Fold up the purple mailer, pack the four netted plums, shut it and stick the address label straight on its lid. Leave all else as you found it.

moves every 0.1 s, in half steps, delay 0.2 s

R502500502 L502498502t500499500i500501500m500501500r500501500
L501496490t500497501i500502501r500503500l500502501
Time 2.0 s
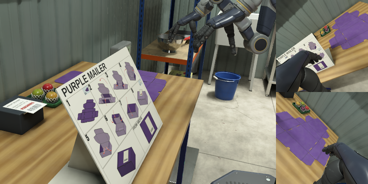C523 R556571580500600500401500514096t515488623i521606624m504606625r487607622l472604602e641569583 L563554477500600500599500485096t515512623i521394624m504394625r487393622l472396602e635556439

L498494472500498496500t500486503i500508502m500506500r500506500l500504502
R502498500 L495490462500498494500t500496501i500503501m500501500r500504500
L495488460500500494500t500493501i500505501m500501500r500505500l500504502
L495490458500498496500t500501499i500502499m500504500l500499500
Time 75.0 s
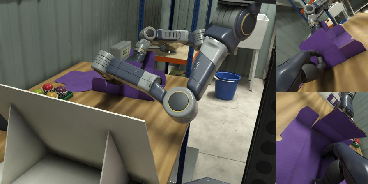C523 R501621569495600502449499414070t515505624i521590626m504591625r488592622l472594607e584577620 L484611522504595531486531406000t533422594i529391622m506460564r490462559l478463555e535587439

L480424441480500504500i500499500e463440463
L482418445479500502500e461436468
L482422451479500502500e464438476
L488452470
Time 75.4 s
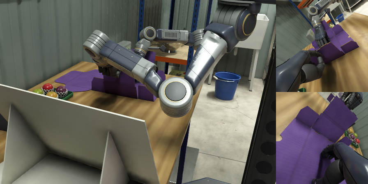C523 R501621569495600502449499414070t515505624i521590626m504591625r488592622l472594607e585578620 L479597507502598518486518403000t533422594i529390622m506460564r490462559l478463555e528577431

L496486491496500500500
hold
hold
hold
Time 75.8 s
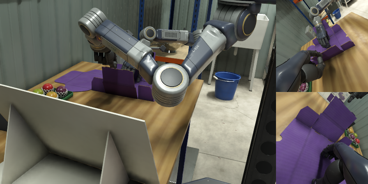C523 R501621569495600502449499414070t515505624i521590626m504591625r488592622l472594607e585578620 L476586499501600509486509401000t533422594i529390622m506460564r490462559l478463555e524568428

hold
L501500504
hold
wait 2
Lt500502502m500500501
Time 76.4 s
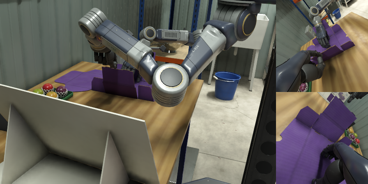C523 R501621569495600502449499414070t515505624i521590626m504591625r488592622l472594607e585578620 L476586500501600509486509401000t533422594i529390622m506460564r490462559l478463555e523568428

Lt499516516i498501501m500502512r500502505l501501501
Lt493547531i495503502m499490541r500504524l502504514
Lt488574527i493504502m499459556r498475556l500494539
Lt486566514m498436545r495443557l495460551
Lt488547499i497502501m499445520r498431534l492429531
Lt493523495m500472503l495442508
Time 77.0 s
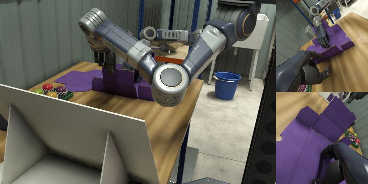C523 R501621569495600502449499414070t515505624i521590626m504591625r488592622l472594607e585578620 L476586500501600509486509401011t529450619i525391623m506459593r490467575l479467564e523568428

Lt497511497m500489499r501480498l497474495
Lr500493498l500492496
hold
Lt500497501i500502501m500502500r500501499l500498499
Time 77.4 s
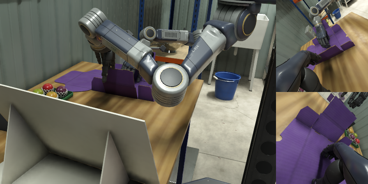C523 R501621569495600502449499414070t515505624i521590626m504591625r488592622l472594607e585578620 L476586500501600509486509401096t515511623i521394624m504396625r488396623l472400605e523568428

L513498506500502506500t500497501r500502500
L533496508502504514500t500499500i500501500m500502500
L545496510501504519500t500499500i500502500m500501500r500503500l500502501
L548494513502504521500t500492502i500506501m500504500r500506500l500504502
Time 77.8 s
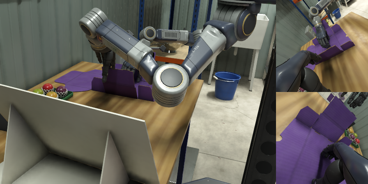C523 R501621569495600502449499414070t515505624i521590626m504591625r488592622l472594607e585578620 L477586500500600509485509402096t515510624i521396625m504395625r487395621l472397603e524569427

L548496513502504521500t500495501m500505501r500504500l500502501
L548496511502504521500t500493501m500502500r500505500l500504502e536520488
L548496511502504521500t500490501i500505501m500502500
L549498510501506519500t499500500i500499500m501500500r500504500l500501501
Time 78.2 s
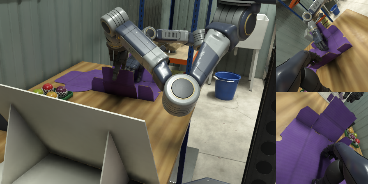C523 R501621569495600502449499414070t515505624i521590626m504591625r488592622l472594607e585578620 L487585502484598510481507402090t515505625i521401626m504399625r488400621l472400605e532575425

L548498511501506519500t500497500i500502500m500502500r500503500l500503501
L546498512501504519500t500501499i500501499m500504500r500504500l500501501
L544500512501504519500m500505500r500505500l500504502
L542502513503504518500t500499499i500503499m500506500l500503501
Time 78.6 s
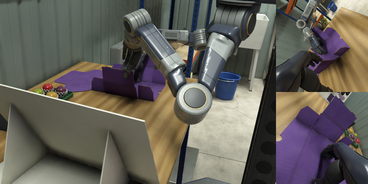C523 R501621569495600502449499414070t515505624i521590626m504591625r488592622l472594607e584578620 L497584505470594513476505403084t515501625i521403626m504401625r488405621l472403606e540580423

L539504517503504518500t500497500i500505500m500505500r500505500
L535508518502504516500t500496500i500506500m500506500r500504500l500504501
L531514518502504516500t500496500i500506500m500505500r500505500l500504501e543524511
L527516519502502516500t500496500i500505500m500505500r500504500l500504501
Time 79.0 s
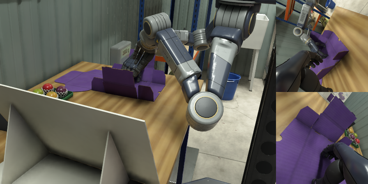C523 R501621569495600502449499414070t515505624i521590626m504591625r488592622l472594607e584578620 L505584508457589515473503404076t515498624i521408625m504407625r488410621l473409608e549586425

L524518523503502514500t500496500i500506500m500505500r500505500l500505500
L521522524503502512500t500495500i500505500m500505500r500504500l500504500
L516524524503502512500i500505500m500505500r500505500l500504500
L514526524503502514500t500496500i500505500m500505500r500504500l500503500e544504497
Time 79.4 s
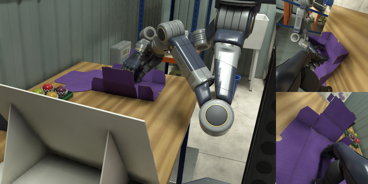C523 R501621569495600502449499414070t515505624i521590626m504591625r488592622l472594607e584578620 L511588512446583518471502404064t515493625i521415625m504414625r488416621l473414609e559592428

L515526526503502514500t500496500i500505500m500505500r500504500l500505500e531486476
L515526526503500512500t500495500i500505500m500505500r500504500l500504500e515474464
L515528526504500511500i500505500m500505500r500505500l500504500e507472463
L514528524504502511500t500495500i500504500m500505500r500504500l500504500e499474466
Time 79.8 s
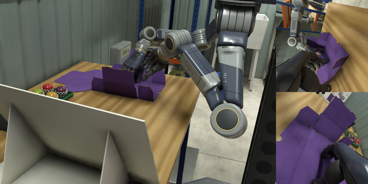C523 R501621569495600502449499414070t515505624i521590626m504591625r488592622l472594607e584578620 L514593517438576520469500405053t515488625i521421625m504420625r488421621l472419609e568593428

L514530524503502512500t500496500i500505500m500505500r500505500l500505500e495476472
L512532523503502512500t500495500i500504500m500505500r500504500l500504500e493478477
L509538516503502507500t500495500i500505500m500505500r500504500l500504500e494480479
L506544509t500495500m500505500r500504500l500504500e492480480
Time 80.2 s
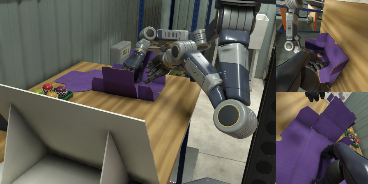C523 R501621569495600502449499414070t515505624i521590626m504591625r488592622l472594607e584577620 L517599523432570522469500405041t515483625i521427625m504426625r488427621l472425609e568587421

L504548505501500502500t500495500i500504500m500505500r500504500l500504500e488480481
L501550504t500495500e487482484
L500538500t500497500i501500500m499500500e489488489
L500516500t500494498i500503499m500502499e494494496
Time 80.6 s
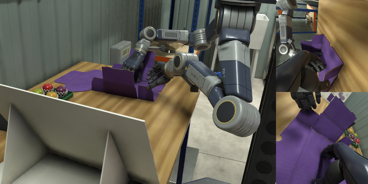C523 R501621569495600502449499414070t515505624i521590626m504591625r488592622l472594607e584577620 L518608525429567523469500405030t515477625i521432625m504433625r488432621l472430609e567583417

Lt500499500i501500500m500501500e497498499
Lt500494499i500503500m500502500r500503500l500503500
Lt499499501m500503501r500504500l500505500
Lt499497500i500504500m500505500r500505500l500505500
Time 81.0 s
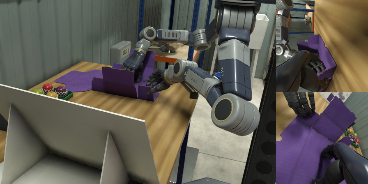C523 R501621569495600502449499414070t515505624i521590626m504591625r488592622l472594607e584578620 L518613525429567524468500405022t516472624i521435625m504435625r488433621l472431609e565581415

Lt500497500i500504500m500505500r500505500l500506500
Lt500496500i500504500m500506499r500505500l500506500
Lt500496500i500504500m500505500r500505500l501506500
Lt500496500i500504500m500505500r500505500l501506500
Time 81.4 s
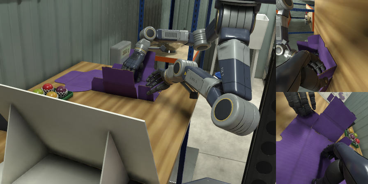C523 R501621569495600502449499414070t515505624i521590626m504591625r488592622l472594607e584578620 L518613525429567524469500405015t515469624i521438625m504440625r488439621l472437609e565581415

Lt500496500i500504500m500505500r500505500l500506500
Lt500496500i500504500m500505500r500505500
Lt500496500i500504500r500504500
Lt500496500i500505500
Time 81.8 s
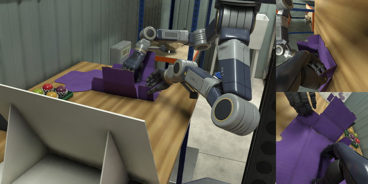C523 R501621569495600502449499414070t515505624i521590626m504591625r488592622l472594607e584578620 L518613525429567524469500405005t515464624i521443625m504446625r488445622l472445609e565581415

Lt500498499i500501499r500504500l500503500
Lt501490496i499504498m500503498
Lt502483493i499507496m500505497
Lt502480492i499509496m501506497
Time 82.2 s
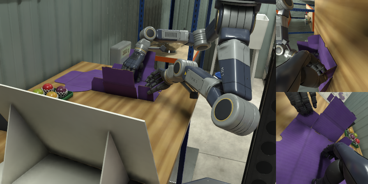C523 R501621569495600502449499414070t515505624i521590626m504591625r488592622l472594607e584578620 L518613525429567524468500405001t515463625i521446626m504448626r488449622l472448609e565581415

Lt502482493r500503498
hold
Lm500506497
Lt501482493
hold
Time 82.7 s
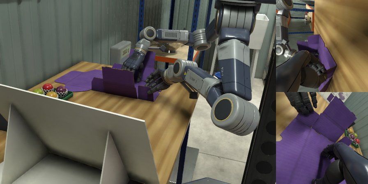C523 R501621569495600502449499414070t515505624i521590626m504591625r488592622l472594607e584578620 L518613525429567524468500405000t516461624i521447625m504449625r487452621l472450609e565581415

L493494505496500491500t501484494i500507497m500505497r501502499
L481482512492500475500t501486495i500506498m500504498e424502520
L473476518487500468500t501487495e402504535
R503522503 L466476518485500467500t500488496i499505499
L464480519482498466500t500489496
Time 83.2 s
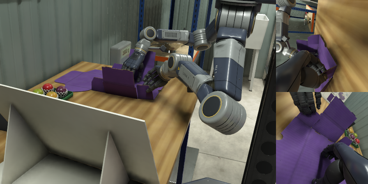C523 R501621569495600502449499414070t515505624i520590626m504591625r488592622l472594607e584578620 L516611526438576521468500405000t516461624i521447625m504449625r487451621l472450609e557581417

L463484519481496469500i500504498
L460488518481496469500t499489496
L458492519481496469500m501503498
L456498520479496470500t498489496i499503499
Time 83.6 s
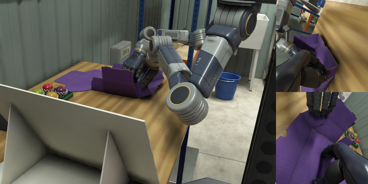C523 R501621569495600502449499414070t515505624i520590626m504591625r488592622l472594607e585578620 L510607529459591509468495405000t516462624i521447625m504449625r487451622l472450609e537581428

L455502518479496470500
L457506517481494469500i499502500
L457512515484494470500
L458516515485494467500
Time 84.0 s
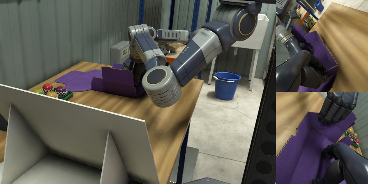C523 R501621569495600502449499414070t515505624i520590626m504591625r488592622l472594607e585577620 L503607533482598494468488406000t516461624i521447624m504448625r487451622l472450609e520574439

L460520514487494467500
L471516509490494476500
L486510503e490490513
hold
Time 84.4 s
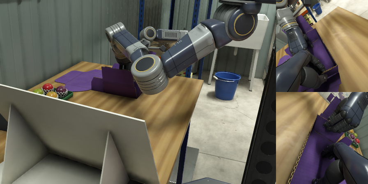C523 R501621569495600502449499414070t515505624i520590626m504591625r488592622l472594607e585577620 L496609535507598483468486406000t516462624i520447625m504447625r488451621l472450609e511569450

Lt498490497m500505498
Lr500502499
Lt499495499i500501500m500502499r500501500
L497504499501500504500t500499500i500501500m500500499r501500500
L501502497t500501500i500499500m500499500r500498500l500498500
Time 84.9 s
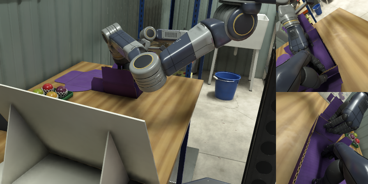C523 R501621569495600502449499414070t515505624i520590626m504591625r488592622l472594607e585577620 L496609536509598483468486406000t515462624i520447625m504447626r487451621l472450609e510568452

L500500496500500504500
L501500497500500506500l500499500
L504498499502500506500
L506498498501500504500t500509500i500491500m500490500r501492500l499490500
